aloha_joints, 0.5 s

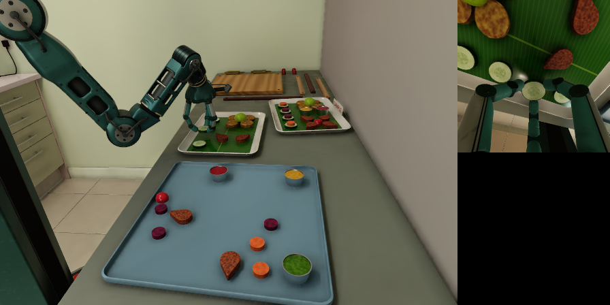R joints -6 21 114 29 -104 147, 485 96 42, 0 0 -100, -59 -81 0, 39, tips 0 -28 152, 24 14 152, -24 14 152. Torso joints 585. Base. Camera 287 -838 427, 25 85 -46, 95 -32 -6
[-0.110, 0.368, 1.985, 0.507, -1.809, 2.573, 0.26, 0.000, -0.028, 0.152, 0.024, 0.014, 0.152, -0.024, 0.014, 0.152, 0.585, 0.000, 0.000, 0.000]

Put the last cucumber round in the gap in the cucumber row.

[-0.105, 0.344, 1.969, 0.506, -1.772, 2.551, 0.16, 0.000, -0.023, 0.150, 0.017, 0.010, 0.150, -0.017, 0.009, 0.150, 0.585, 0.000, 0.000, 0.000]
